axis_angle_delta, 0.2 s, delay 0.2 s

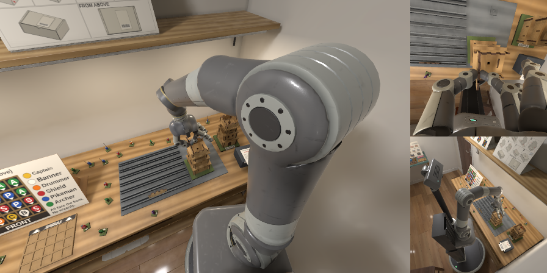R 447 190 1088, 4 -11 -99, 34 -93 12, 0, tips 0 -13 175, 30 99 175, 0 10 177, -30 100 175. Base. Camera 16 150 1646, 64 -5 -77, -8 -100 0

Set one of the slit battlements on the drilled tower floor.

position: 0.1 0.0 -0.3; rotation: 1.00 0.09 -0.02 0.5; thumb: 0.0 1.2 -0.5; index: 0.0 0.0 0.0; middle: 0.0 -1.9 -0.9; ring: 0.0 0.0 0.0
base: 0.0 0.0 0.0
